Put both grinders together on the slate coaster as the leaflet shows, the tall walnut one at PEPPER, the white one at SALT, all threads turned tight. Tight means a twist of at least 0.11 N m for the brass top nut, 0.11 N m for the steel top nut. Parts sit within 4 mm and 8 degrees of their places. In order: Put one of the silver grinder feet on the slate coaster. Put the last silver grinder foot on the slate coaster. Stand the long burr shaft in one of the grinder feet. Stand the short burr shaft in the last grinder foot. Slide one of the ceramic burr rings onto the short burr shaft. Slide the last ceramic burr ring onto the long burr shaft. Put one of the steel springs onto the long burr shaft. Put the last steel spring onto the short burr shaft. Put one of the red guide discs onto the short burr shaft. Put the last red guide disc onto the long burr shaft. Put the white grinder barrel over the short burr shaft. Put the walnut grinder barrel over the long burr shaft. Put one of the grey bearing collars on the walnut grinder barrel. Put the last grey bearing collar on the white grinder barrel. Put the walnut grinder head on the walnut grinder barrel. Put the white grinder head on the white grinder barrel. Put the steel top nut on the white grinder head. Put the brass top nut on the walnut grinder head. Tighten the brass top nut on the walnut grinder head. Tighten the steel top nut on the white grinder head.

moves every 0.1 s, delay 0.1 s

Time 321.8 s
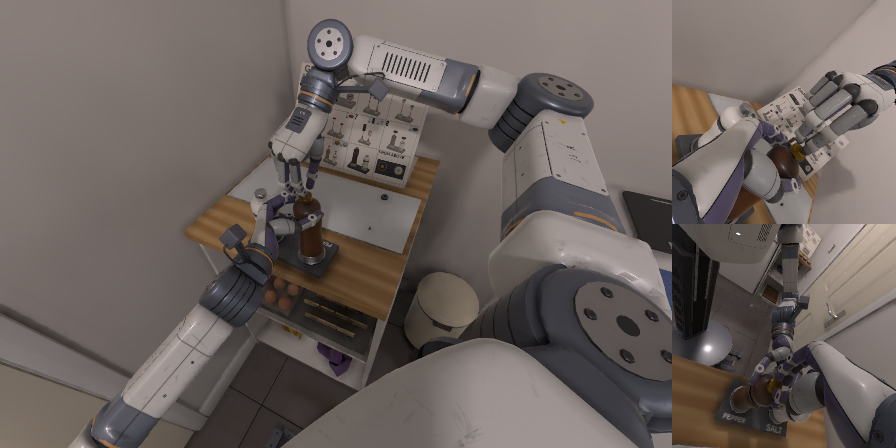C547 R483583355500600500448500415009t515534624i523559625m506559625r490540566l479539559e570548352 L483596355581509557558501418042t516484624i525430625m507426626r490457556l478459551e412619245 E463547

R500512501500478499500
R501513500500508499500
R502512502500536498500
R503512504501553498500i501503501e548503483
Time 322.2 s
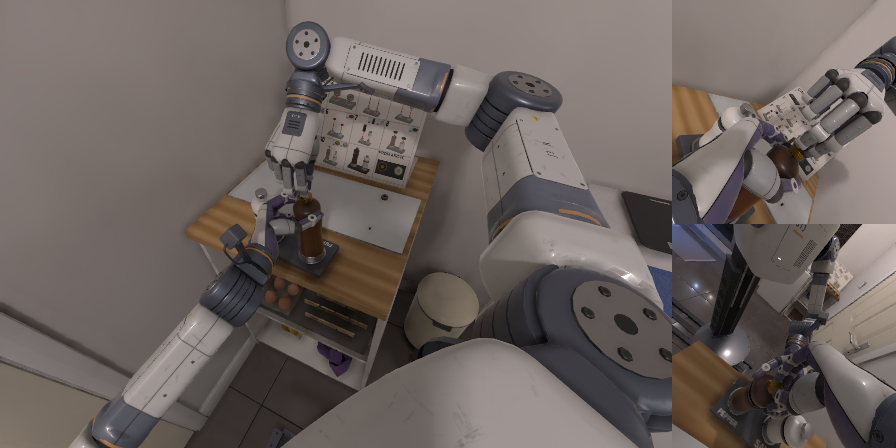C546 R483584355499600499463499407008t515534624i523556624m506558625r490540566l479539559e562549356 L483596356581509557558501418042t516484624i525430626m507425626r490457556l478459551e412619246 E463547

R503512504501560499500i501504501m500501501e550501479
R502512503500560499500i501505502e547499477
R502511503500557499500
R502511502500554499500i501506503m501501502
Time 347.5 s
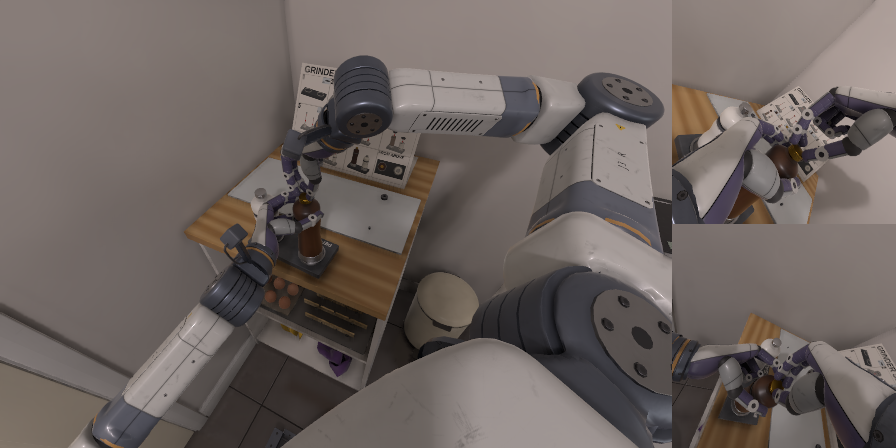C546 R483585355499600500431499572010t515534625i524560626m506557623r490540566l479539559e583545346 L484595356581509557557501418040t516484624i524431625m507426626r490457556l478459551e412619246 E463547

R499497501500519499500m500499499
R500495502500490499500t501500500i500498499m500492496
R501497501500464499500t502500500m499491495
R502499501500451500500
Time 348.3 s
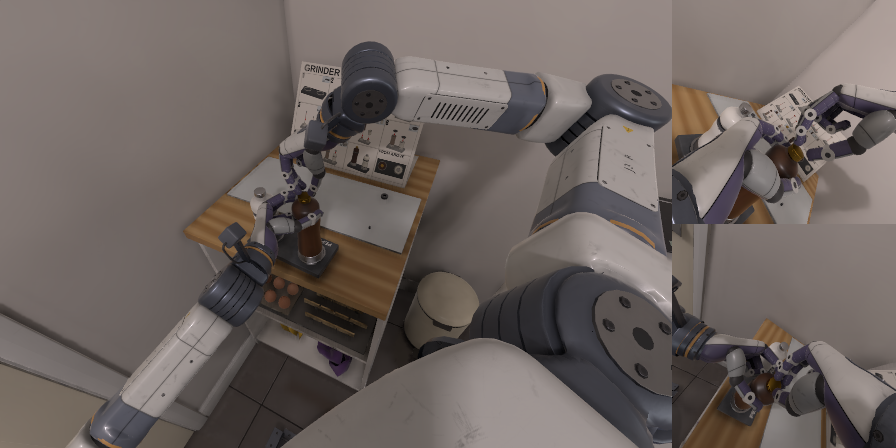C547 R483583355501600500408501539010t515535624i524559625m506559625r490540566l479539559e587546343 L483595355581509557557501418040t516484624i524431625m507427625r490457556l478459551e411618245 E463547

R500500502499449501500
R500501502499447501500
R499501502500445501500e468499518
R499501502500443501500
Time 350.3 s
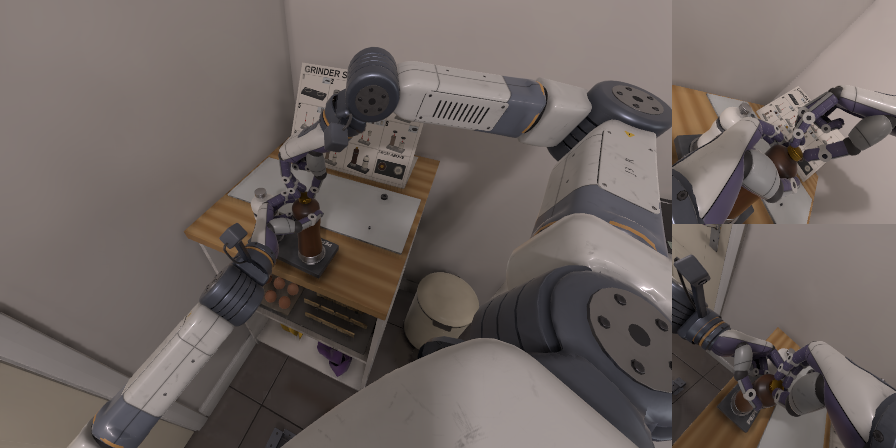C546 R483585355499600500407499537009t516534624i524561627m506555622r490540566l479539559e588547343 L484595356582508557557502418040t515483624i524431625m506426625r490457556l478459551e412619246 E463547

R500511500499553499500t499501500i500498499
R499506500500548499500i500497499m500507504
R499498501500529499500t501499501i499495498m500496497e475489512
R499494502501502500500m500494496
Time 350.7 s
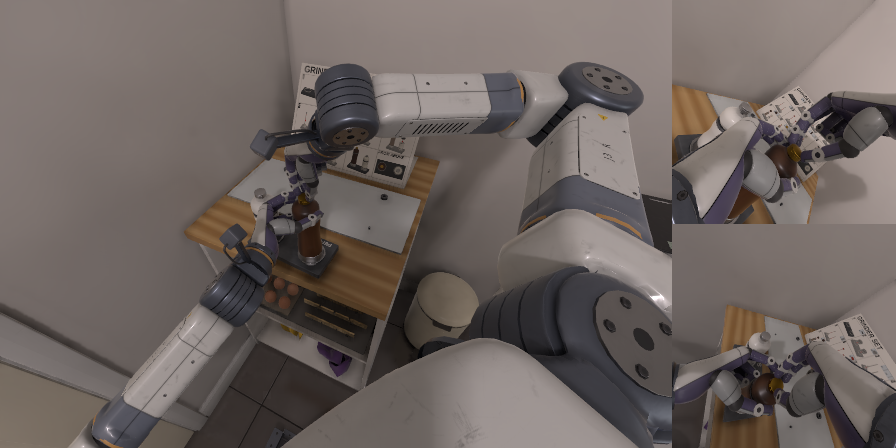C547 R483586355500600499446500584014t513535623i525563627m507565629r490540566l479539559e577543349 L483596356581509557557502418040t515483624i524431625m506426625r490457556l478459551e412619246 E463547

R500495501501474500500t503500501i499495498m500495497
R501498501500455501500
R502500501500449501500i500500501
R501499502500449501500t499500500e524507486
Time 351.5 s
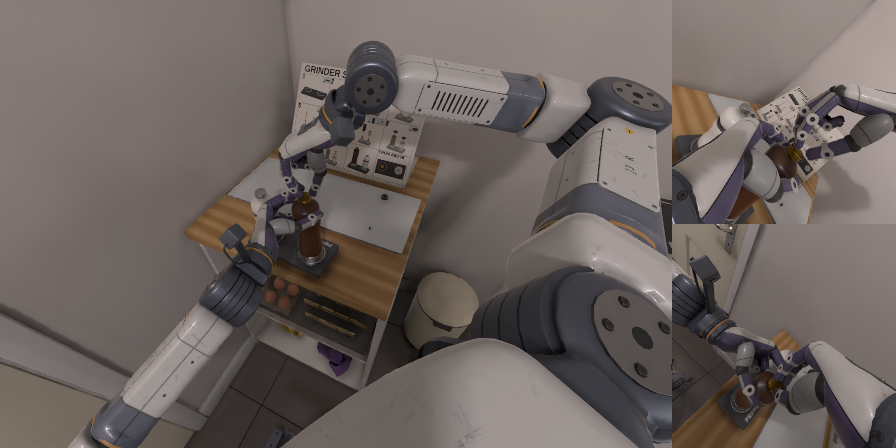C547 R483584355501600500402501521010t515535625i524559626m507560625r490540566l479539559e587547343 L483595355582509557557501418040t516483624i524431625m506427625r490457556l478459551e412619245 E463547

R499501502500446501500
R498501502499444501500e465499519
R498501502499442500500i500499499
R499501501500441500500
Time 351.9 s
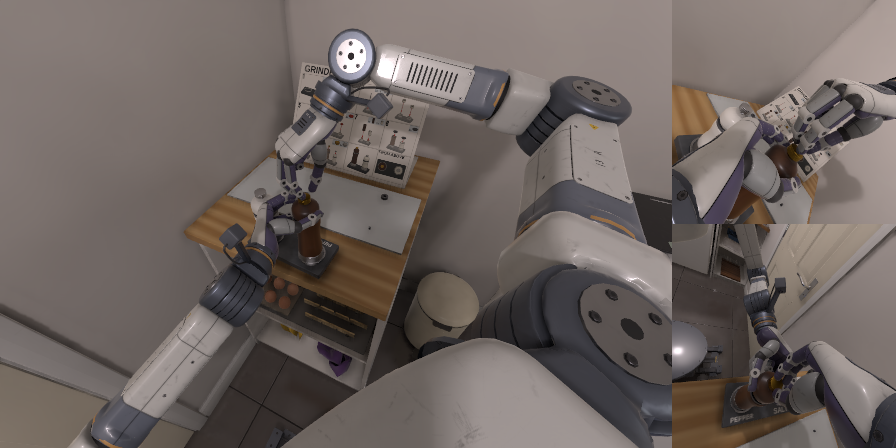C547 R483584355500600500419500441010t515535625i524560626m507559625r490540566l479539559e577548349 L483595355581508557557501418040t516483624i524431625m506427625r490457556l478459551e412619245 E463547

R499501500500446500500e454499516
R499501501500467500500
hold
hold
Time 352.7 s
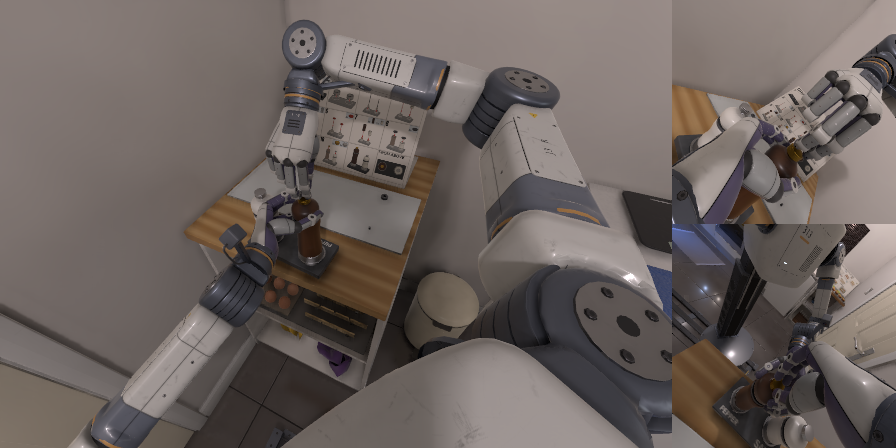C547 R483584355500600500475500403010t515535625i524559625m507559625r490540566l479539559e560547355 L483595355581508557557501418040t516483624i524431625m506427625r490457556l478459551e412619245 E463547

R500514501500503500500
R501514501500521499500
R501513503500542498500i500501501e537502488
R502513504500556499500m500503504
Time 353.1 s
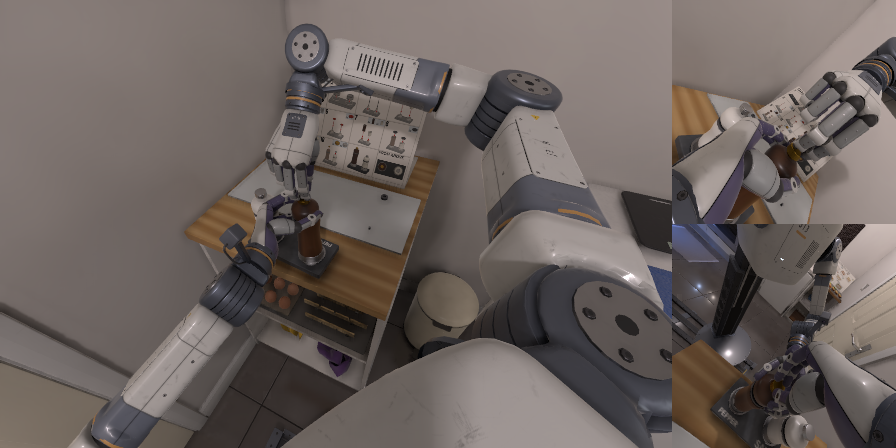C546 R483585355499600500466499406008t515535625i524557624m506557623r490540566l479539559e563548355 L483596356581508557558501418040t515483624i524431625m506426625r490457556l478459551e412619246 E463547

R502513504500560499500i500503502m500504504
R502513504500559499500m500505504 Li498512497m500519493
R502513504500556499500i500504502m500506504
R501513503500553499500m500507505
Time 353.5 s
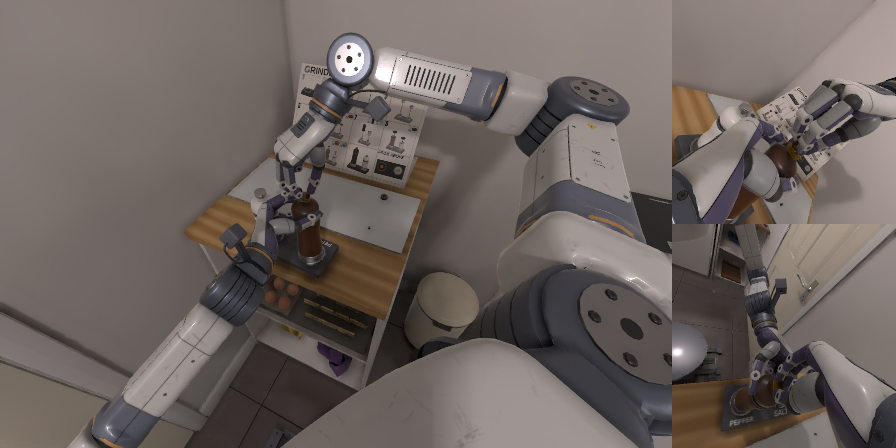C546 R483584355499600500409499458007t515534625i523557625m506556623r490540566l479539559e580548348 L483596356581509557557502418040t514482624i525430625m507425626r490457556l478459551e411619246 E463547

R501513503500550499500e516498489
R501513503499549499500i500503502m500508505e508496494
R502512503499548499500i500501500m500511506
R502512502499548498500i500499499m500512507
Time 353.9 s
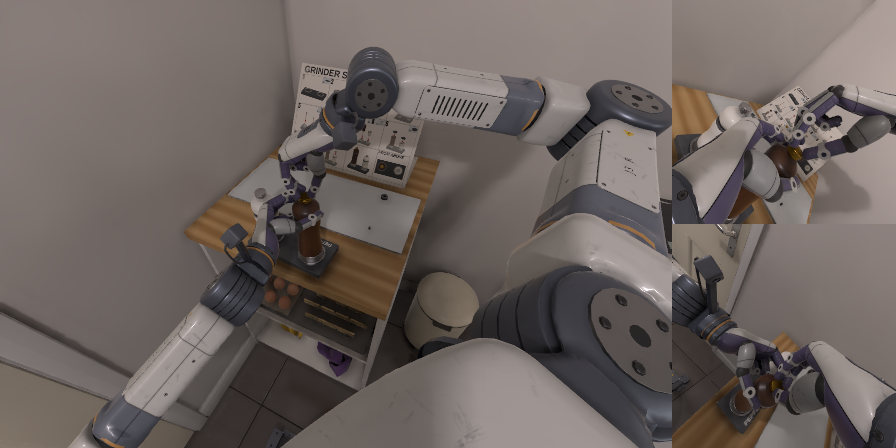C546 R483585355499600500404499527008t515534625i524561627m506554623r490540566l479539559e588547343 L484596356582509557557501418040t515482624i525431625m507425625r490457556l478459551e412619246 E463547

R501512502499551498500i500498499m500514507
R500512502499555499500t501500499m500515507
R499505501499543499500m501505501e466486517
R500498501500522499500i500499499m500495497
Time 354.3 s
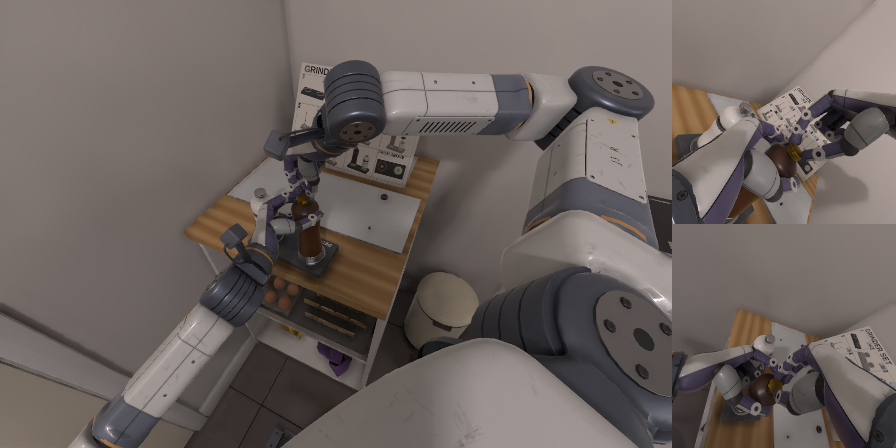C547 R483585355499600500444499583014t513534624i524560626m506566629r490540566l479539559e580544348 L484595356581509557557501418039t515482624i525432625m507426625r490457556l478459551e412619246 E463547

R500495501500493499500t503501500m500492496
R501497501500466499500
R502499501500452500500t500500501
R502499502500449501500i500500501 Lt502474493i497511497
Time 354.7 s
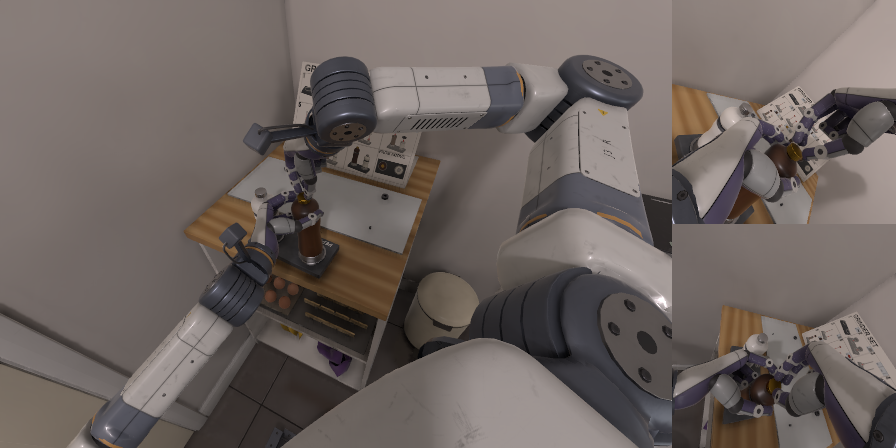C547 R483584354500600500442501582010t516535624i524559625m506560625r490540566l479539559e580543347 L484595355582508557557501418039t515483624i525432625m507426625r490457556l478459551e412619245 E463547

R500500502500450501500
R499500502500450501500e507503495
R499500502500450501500
R500500502500449501500
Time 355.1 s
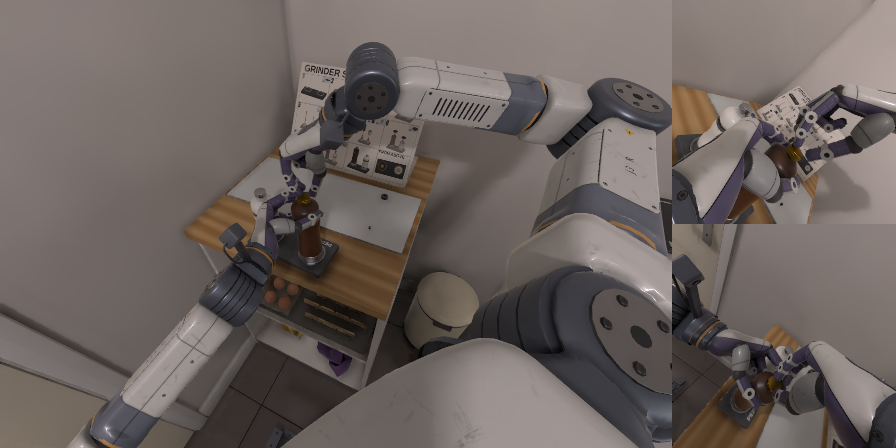C547 R483584355501600500406501533010t515534625i524559626m506559625r490540566l479539559e588547343 L483595355582509557557501418039t515483624i524432625m507427625r490457556l478459551e412619245 E463547

R499501502500448501500
R499501502500446500500
R499501502500443500500i500500499e459497521
R499501501500441500500
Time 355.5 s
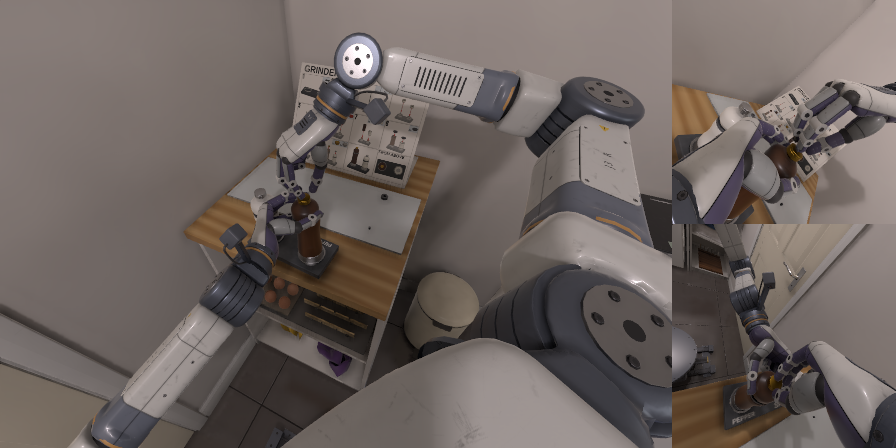C547 R483584355500600500411500454010t515534625i524559626m506559625r490540566l479539559e580548348 L484596355581509557557501418039t515483624i524432625m507427625r490457556l478459551e412619245 E463547

R498501501500440500500
R498505501500453499500
R499512501500475499500
R501514501500504499500e504502499 Lt503473494m498517494
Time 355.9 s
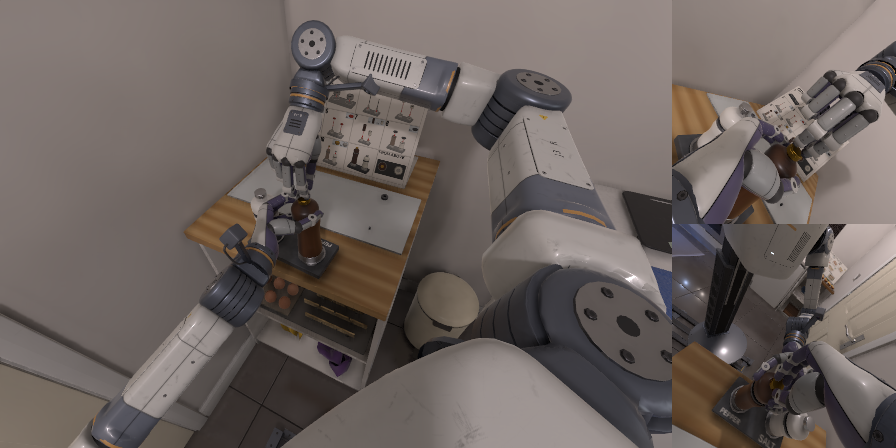C547 R483584355499600500469500405010t515534625i524559625m506559625r490540566l479539559e562548355 L484596355581508557557501418039t515483624i524432625m507427625r490457556l478459551e412619245 E463547

R503514502500533499500i500501501e529501491
R503513504501553498500m501503503
R502513504501560498500i500504502m501504503
R501513504500559499500i501505503
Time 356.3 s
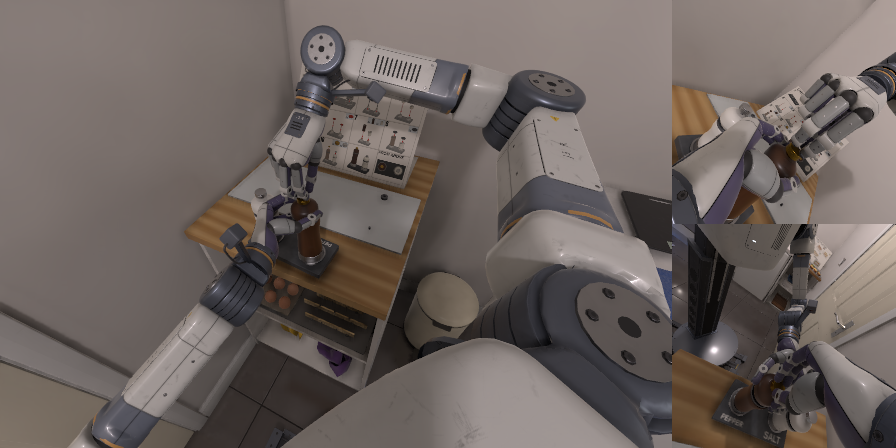C546 R483585355499600500440499420007t515534625i523556624m506557623r490540566l479539559e570548353 L483595356581509557558502418039t515482624i524431625m506426625r490457556l478459551e412619246 E463547

R501513504500557499500i501506503m500505504
R501513504500556499500m500505504e532500481
R501514504500553499500i500506502m500505503e521498486
R501514503500550499500i500507502m500506504e511498492
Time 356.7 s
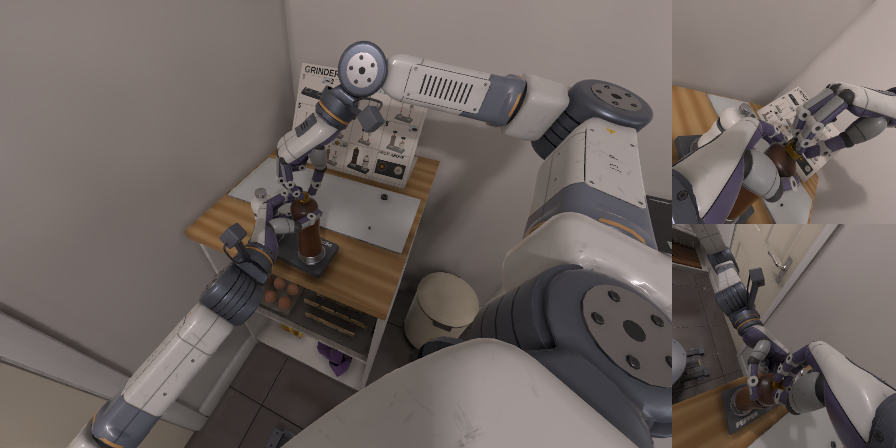C546 R483584355500600500401499486008t515534625i524556625m506557624r490540566l479539559e585548345 L483595356581509557557502418039t515481624i524430625m506425626r490457556l478459551e412619246 E463547

R501514504500549499500 Lt503476494i497514496m500520493
R501514504500549498500i501508502m500507504
R501513504500550498500i500503501
R501511502499553499500i500498499m501512507e470488516
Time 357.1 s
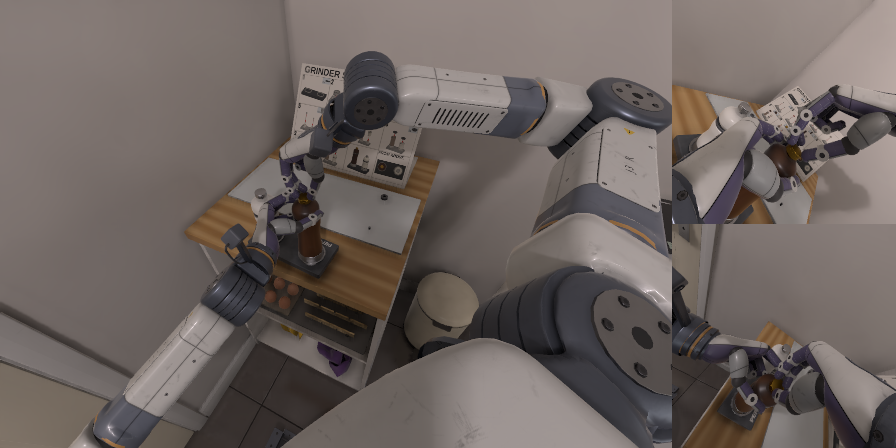C546 R483585355499600500414499551010t515534625i524563627m506554622r490540566l479539559e587547344 L484596356582509557557502418039t515482624i524431625m507425625r490457556l478459551e412619246 E463547

R499508500499549500500i500495499m501512507 Lt504474494i498512497m499518494
R498496501501531500500t501503499i499493498m500501500
R498488501501512500500t502505499i499492498m500495497
R500489500t502506498i498492497
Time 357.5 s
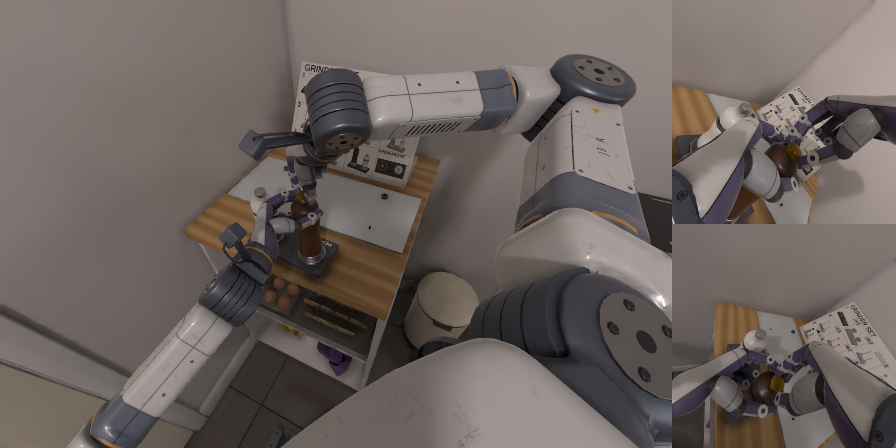C547 R483586354500600499459501591019t513531625i525564627m507565629r490540566l479539559e576541349 L484595355582508557557501418039t517482624i524431625m507427625r490457556l478459551e412618245 E463547

Rt502506498i499492497m500496498
Rt501501499i500499499
Rt500499501i501502501
Rt500498501
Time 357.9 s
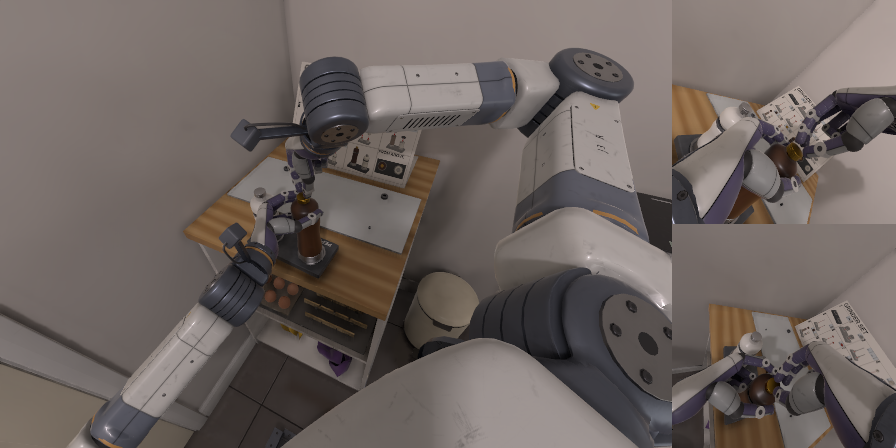C547 R483583354500600500461500592006t515537623i523556624m507559625r490540566l479539559e575540349 L483595355581509557557502418039t517483624i524431625m507427625r490457556l478459551e411619245 E463547

Ri500502501
Lt501479496i498509498m499514496
R500498501 L499503500t500492499i499503499m500505499
R499495501 L499501500t500501500i500499500m500499500
Lt500503500i500497500m500497500
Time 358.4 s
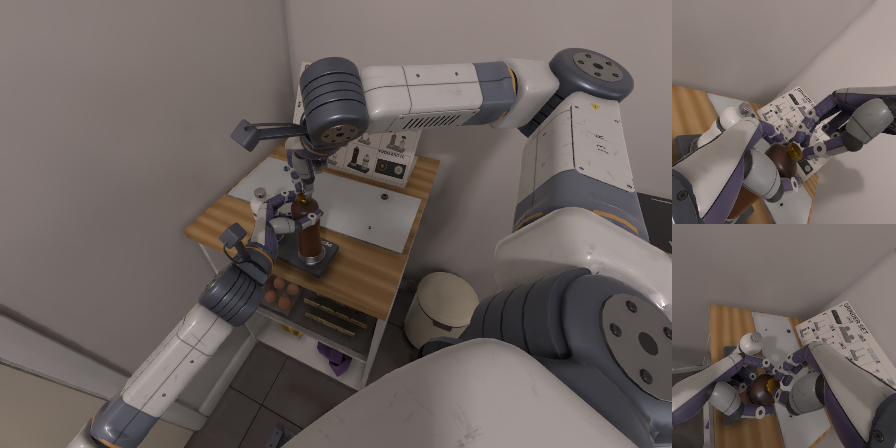C547 R483583354500600500460500592009t515535624i524559625m507559625r490540566l479539559e575540349 L484595355581509557557501418040t516483624i525431625m507426625r490457556l478459551e412619245 E463547

Lt501504500i500495500m500495500
R500500500 Lt500513500i500482500m500486500r500501502l501502502
Li499481500m500489500r500502506l500502505
Lt499506500i499488500r500502504l500502505
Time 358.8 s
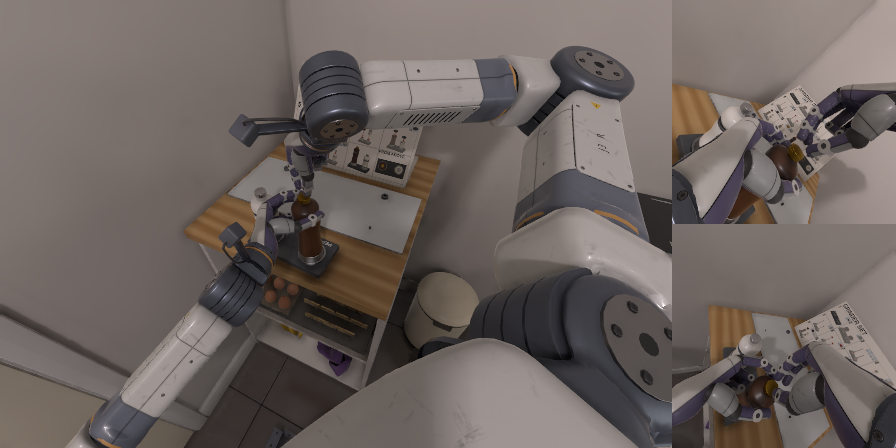C547 R483582355500600500461500592009t515535624i524559625m507559625r490540566l479539559e575540349 L483595355581509557558500418053t517489625i525423625m507420626r490457556l478459551e411618245 E463547

Lt499499500i499498500m499499500r500503504
L499500500r500502504
L498500499l501500502
L497500498
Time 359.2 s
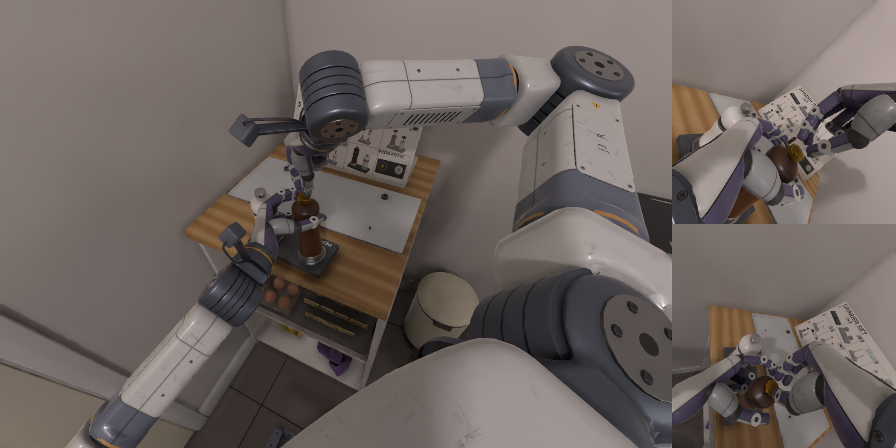C547 R483582354500600500461500592009t515535624i524559625m507559625r490540566l479539559e575540349 L483595355581509557558500418067t516495625i524412625m506413626r490461562l478461556e411618245 E463547

L497500498r500499502
Ll500500502
hold
hold
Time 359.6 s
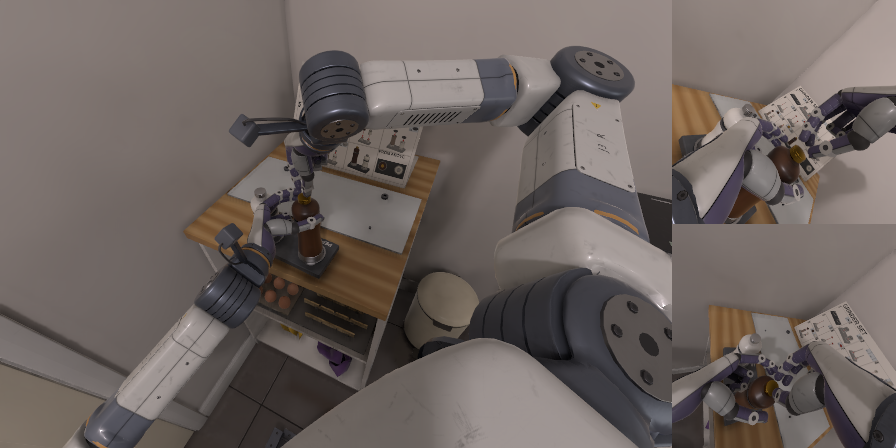C547 R483582355500600500461500592009t515535624i524559625m507559625r490540566l479539559e575540349 L482595355581509557558500418067t515494625i524412625m506413626r490460565l479461559e411618245 E463547

hold
hold
R500500499
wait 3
Rt500489500i500511500m500511500 L498500499t500496500i500505500m500505500
R500501500500497500500t500488500 L496500497
R501501499500478500500 Li500505500m500505500
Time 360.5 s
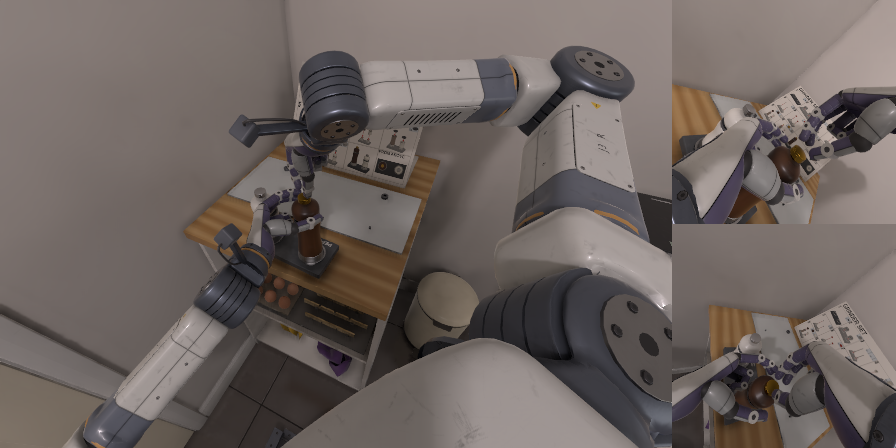C547 R483582354500600500460500592019t515530624i524564625m507564625r490540566l479539559e575540349 L482595354581509557558500418062t515492625i524415626m506415626r490460566l479461559e410618244 E463547

R501501500500458500500i500504500 Lt500496500i500505500m500505500
R502500501500449501500 Li500505500m500506500
R502500502500449501500e524510486 Lt499496500i500505500m500506500
R501499501500450501500 Lt499501500i500505500m500501500
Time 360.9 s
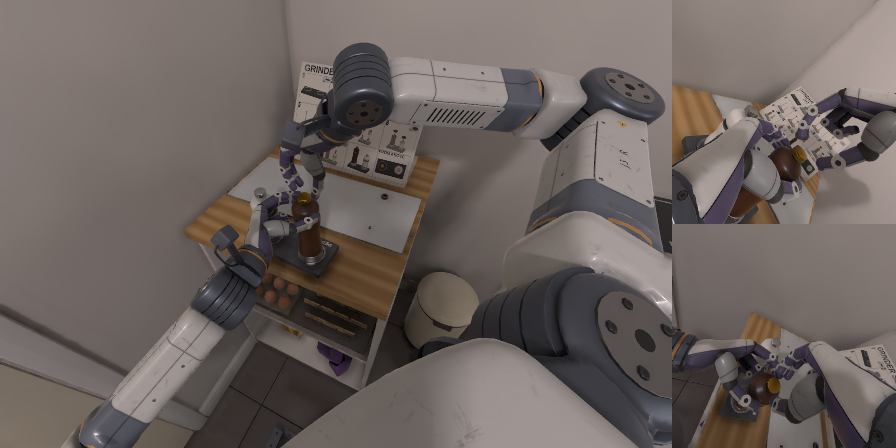C547 R483582354501600499418501557032t515523624i524570625m507570625r490540566l479539559e584545345 L481595354581509557558500418053t515489625i524421626m506421626r490460566l479461559e409618244 E463547

R499500501500450501500 Li500505500
R499500501500455501500 L499501500i500505500
R499500501500472502500 Lt500493500i500502500m500504499
R500500501 Lt501481498i499507499m500509498r500500498l500499498
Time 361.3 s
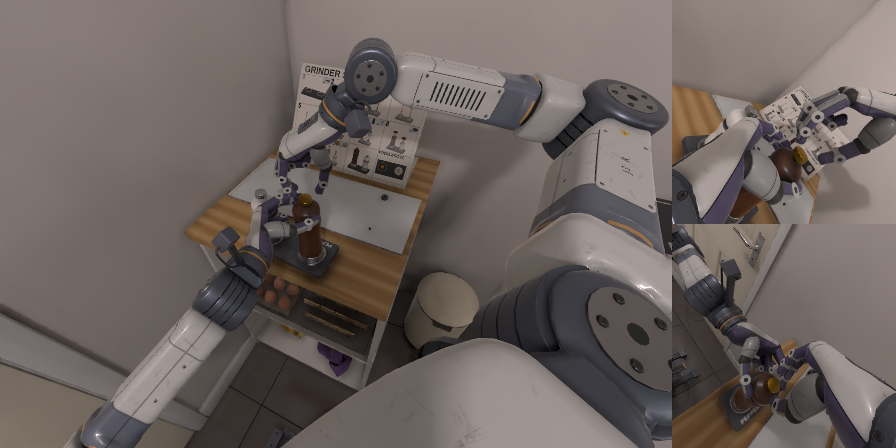C547 R483583355500600500400500497032t515523624i524571625m507570625r490540566l479539559e587548343 L481596354581509557558500418052t515491625i524426626m506422626r490460566l479461559e410619243 E463547

Lt502471495i498511497m500514496r500500497l501500497
Lt502471494i498513497m500515496l501499497
L500501501t502470493i498515496m500518495r500500497l501499497
L501501502r500500497
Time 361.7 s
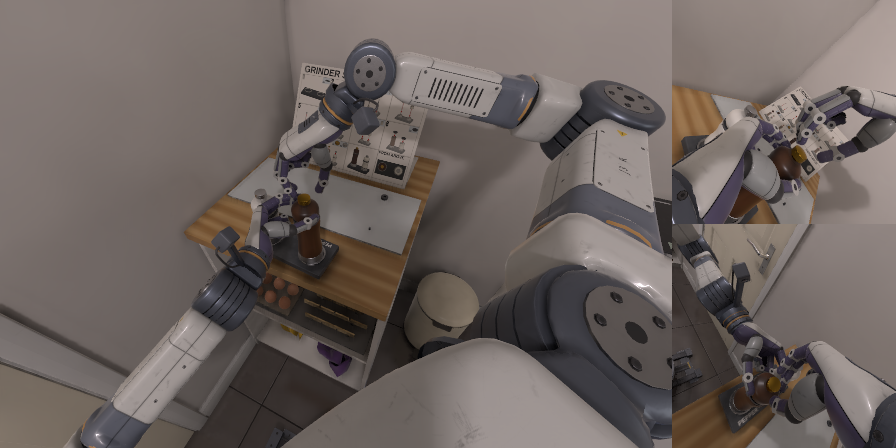C547 R483583355499600500400499492032t515523624i524571625m507570625r490540566l479539559e586548344 L481596354581509557558501418047t516486624i524426625m506423625r490460563l479460556e410619243 E463547

R500500500 L501501502i498515497l500500498
L501501502r500500497l500500498
L500503501
L500504501t501472494r500499497l500499498
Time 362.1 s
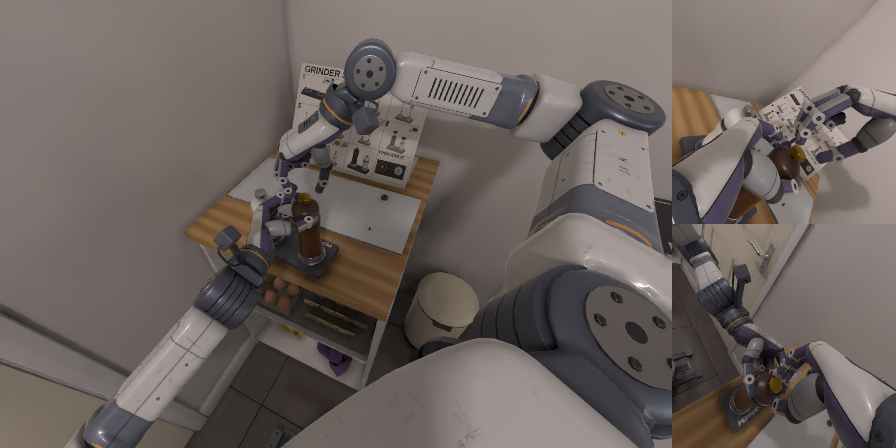C547 R483583355499600500400499493032t515523624i524571625m507570625r490540566l479539559e587548344 L482596355581509557557501418044t516485624i524428625m507423625r490460559l479460554e410619244 E463547

hold
hold
L501504501r499499499l500499499
L503504501
hold
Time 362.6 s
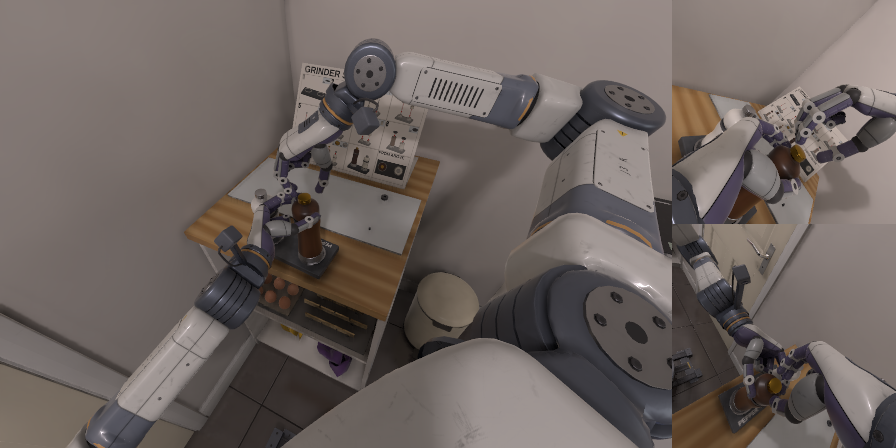C547 R483583355499600500400499493032t515523624i524571625m507570625r490540566l479539559e587548344 L482596355581509557557501418044t516485624i524428625m507424625r490459557l478459552e411619244 E463547

Li498513497r500499499
hold
hold
R500502501
R500503501499500499500
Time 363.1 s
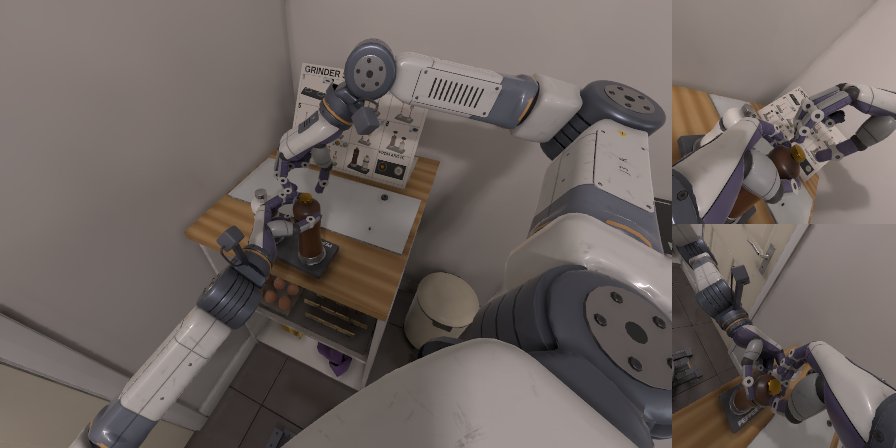C547 R483583355499600500400499493032t515523624i524571625m507570625r490540566l479539559e587548344 L483596355581509557558501418044t515485624i525429625m507424625r490458556l478458551e411619244 E463547

R500503502493500499500
R499502503487500499500
R499502504483500499500
R499503504483500499500
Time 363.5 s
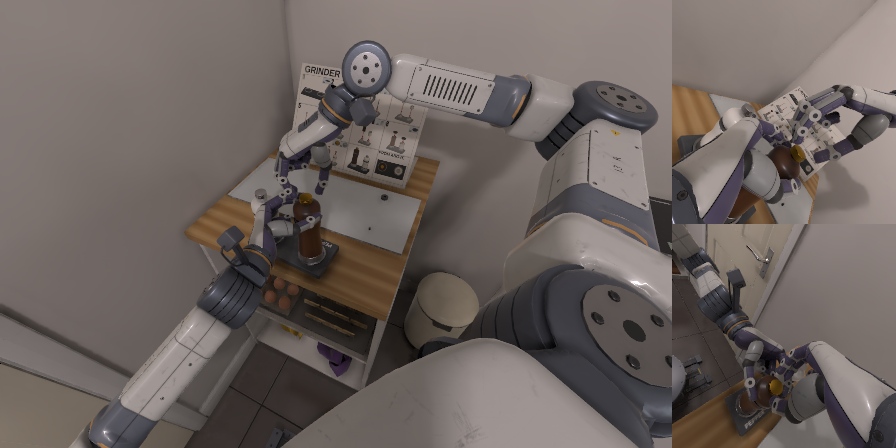C547 R483584355501599488400500493032t515523624i524571625m507570625r490540566l479539559e585548345 L483596355581509557558501418044t515485624i525429625m507424625r490458556l478458551e412619244 E463547

R500506503489500499500
R500509502e498500501
R500507501e500499500
Re501497499
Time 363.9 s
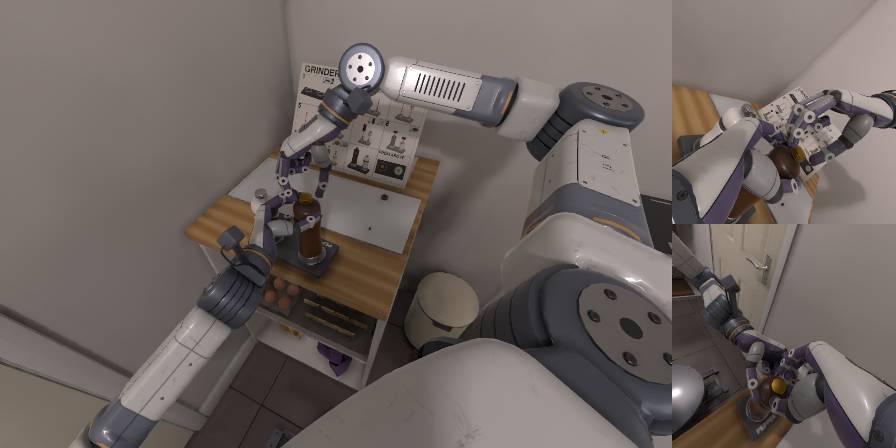C547 R483586355502597476400500492032t515523624i524571625m507570625r490540566l479539559e583549346 L483596355581509557558501418044t515485624i525429625m507424625r490458556l478458551e411619244 E463547

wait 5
R500501501
hold
hold
hold
Rt500505500i500495500m500495500 Lt503472494r500499499
hold
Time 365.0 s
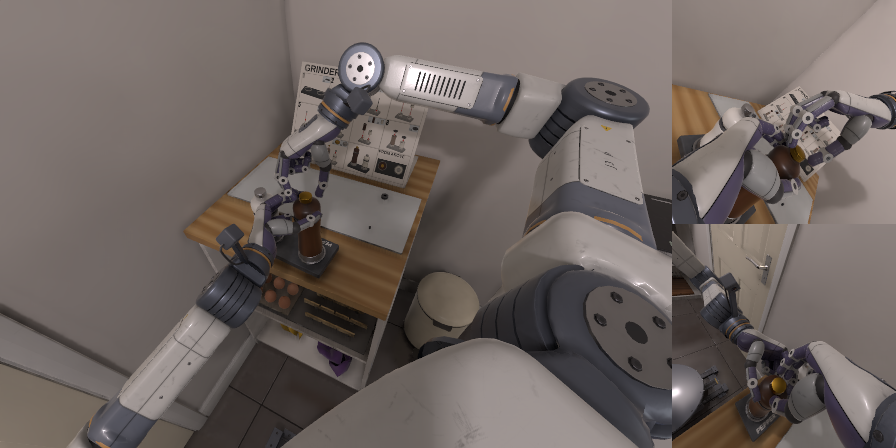C547 R483586355502597476400500492032t515523624i524571625m507570625r490540566l479539559e583548346 L483595355581509557558501418044t515485624i525429625m507424625r490458556l478458551e411619245 E463547

Rt500505500i500495500m500495500
Rt500504500i500495500m500495500
Rt500504500i500495500m500495500
Rt500504500i500495500m500497500
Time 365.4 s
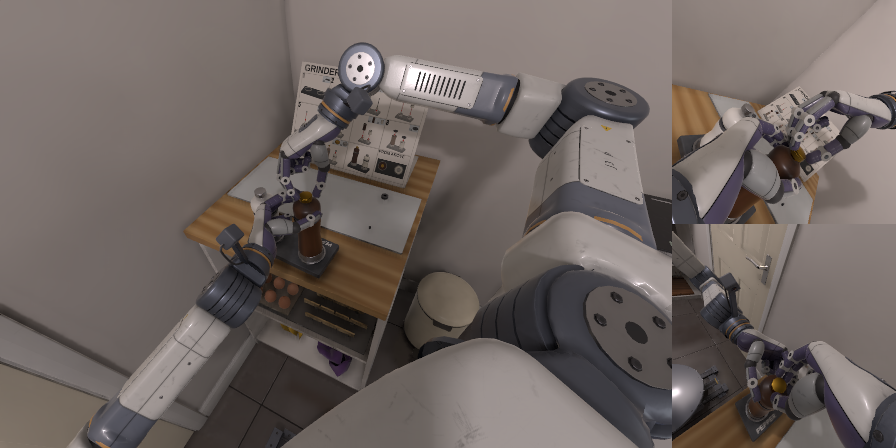C547 R483586355502597476400500492021t515529624i524565625m507564626r490540566l479539559e583548346 L483595355581509557558501418044t516485624i525429625m507424625r490457556l478458551e411619245 E463547

Rt500504499i500497499m500497499
Rt501517495i499492497m499491496r500500498l500500498
Rt503528489i498487495m499486493r500500497
Rt503530487i497486495m499485493l501500497
